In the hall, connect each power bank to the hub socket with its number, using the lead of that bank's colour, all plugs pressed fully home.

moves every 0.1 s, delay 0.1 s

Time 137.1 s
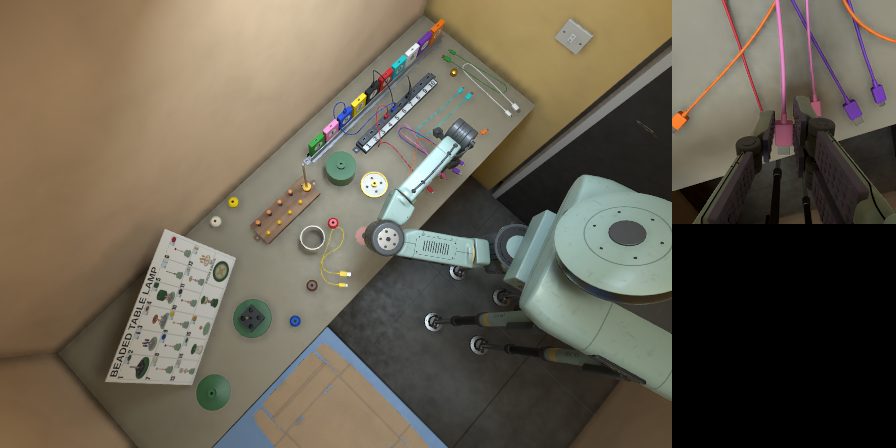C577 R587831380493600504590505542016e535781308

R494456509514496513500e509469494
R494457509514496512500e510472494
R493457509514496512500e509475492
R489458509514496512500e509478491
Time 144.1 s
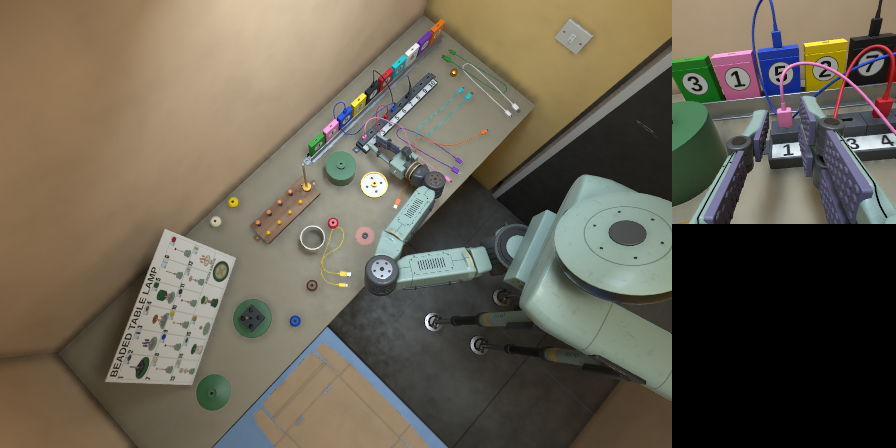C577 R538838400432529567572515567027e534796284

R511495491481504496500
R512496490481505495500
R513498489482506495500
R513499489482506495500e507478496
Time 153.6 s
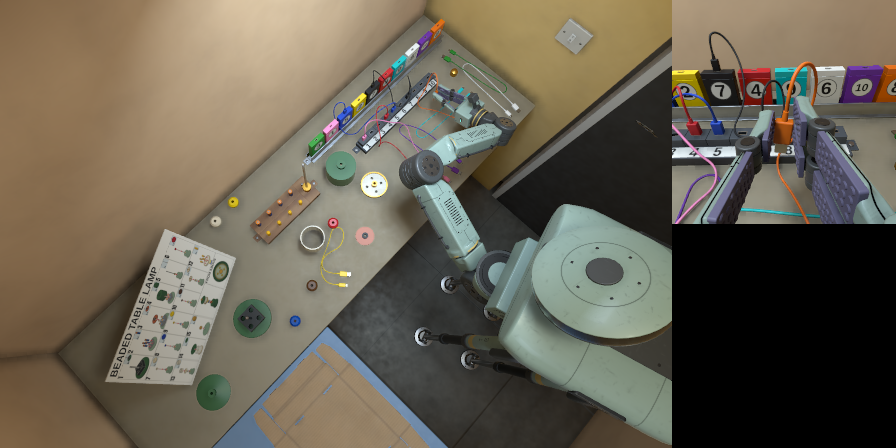C577 R589827443430520568569499572016e562782357

R479517519510500502500e501517505
R482514515
R484514512
R486513512
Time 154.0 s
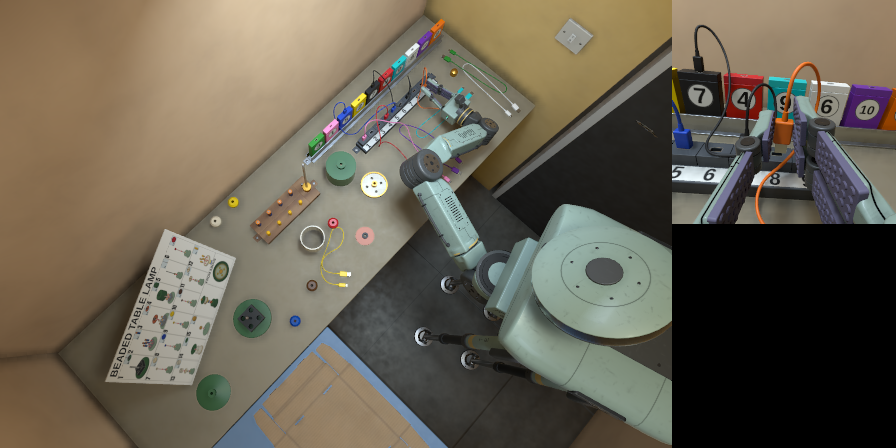C577 R581834451429509570569491572016e562788358

R489512509
R493510506
R497506502
R499502501
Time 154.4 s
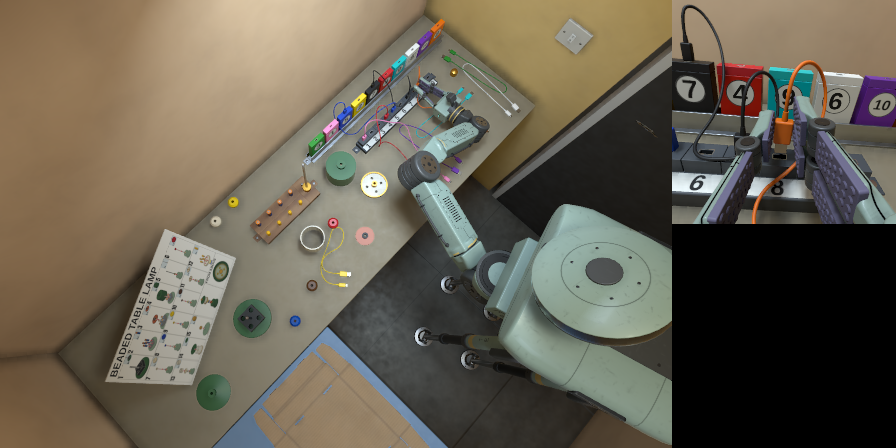C577 R577839455429509570569492572016e561791358

hold
hold
hold
hold
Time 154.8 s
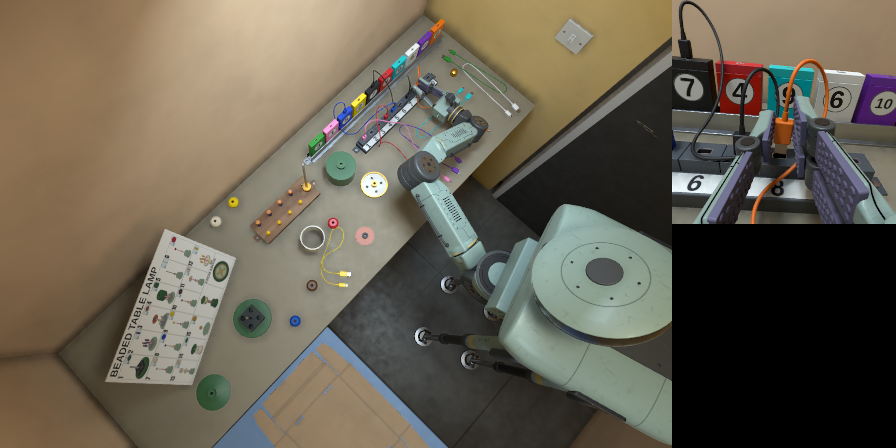C577 R577839455429509570569492571016e561791358

R501500500
hold
hold
hold
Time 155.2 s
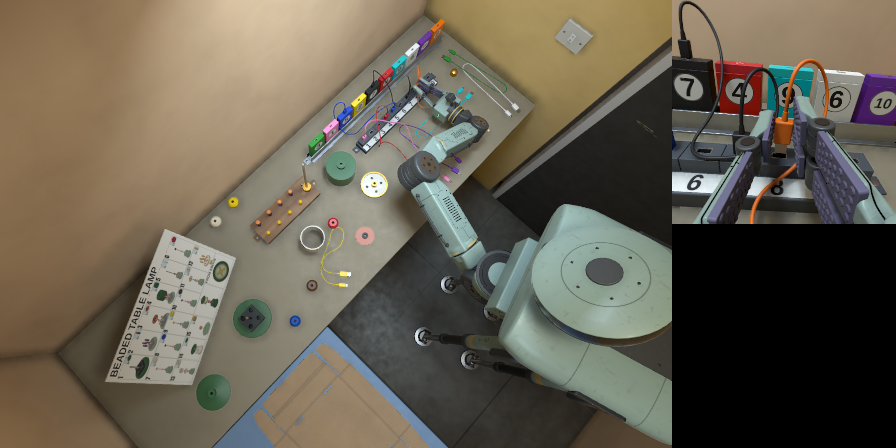C577 R577839455429509570569492571016e561791358

hold
hold
hold
hold
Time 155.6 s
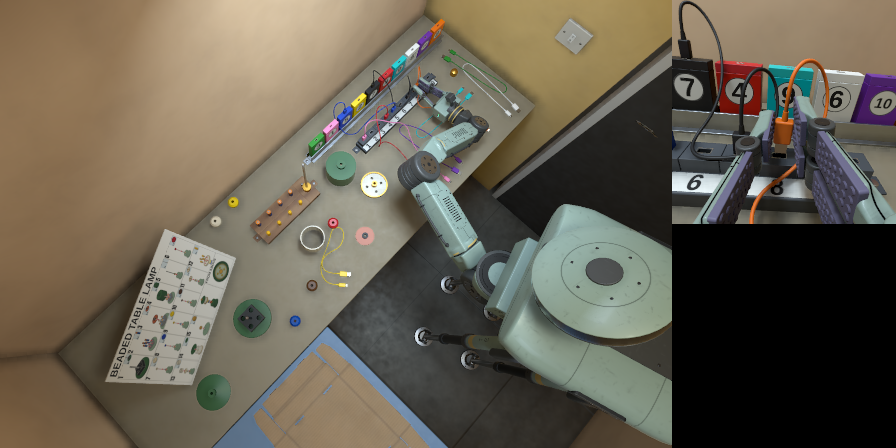C577 R577839455429509570569492571016e561791358

hold
hold
hold
hold
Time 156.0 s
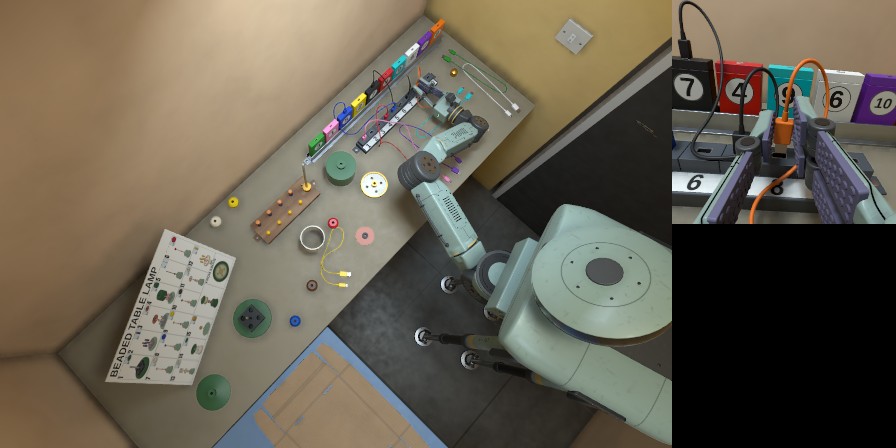C577 R577839455429509570569492571016e561791358

hold
hold
hold
hold
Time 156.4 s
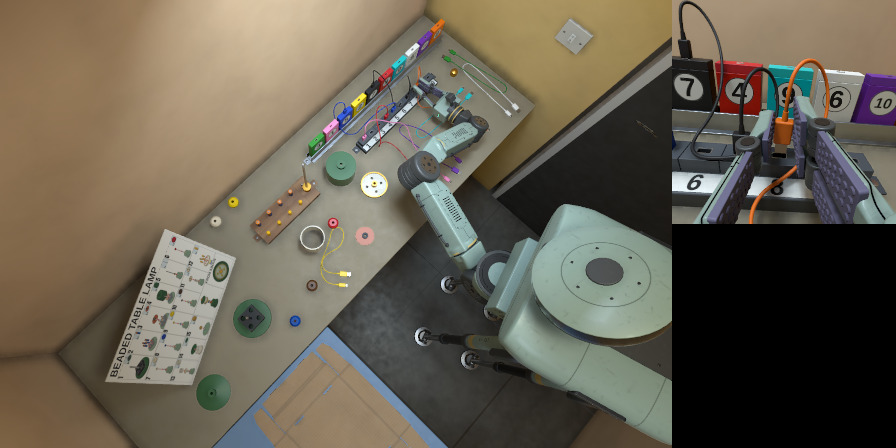C577 R577839455429509570569492571016e561791358

hold
R500501500501499500500
R500502500
R500504500
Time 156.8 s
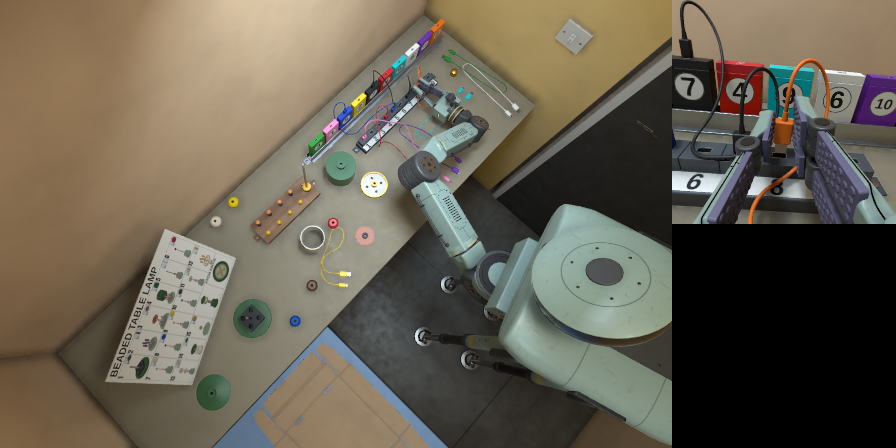C577 R577839455429509569569491572016e562791359

R500505500
R499505500
R499504500
R499507500
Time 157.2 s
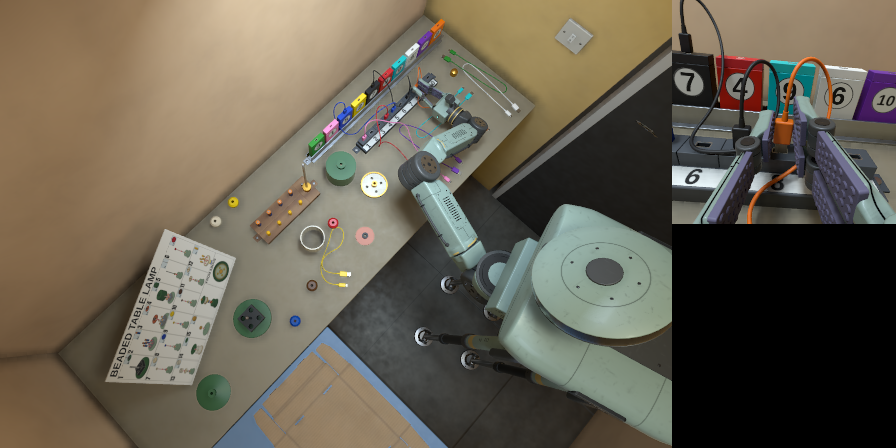C577 R577841455429508569569491572016e562793359

R500510500499500499500
R500513500
R500515500498500498500
R500519500497501498500
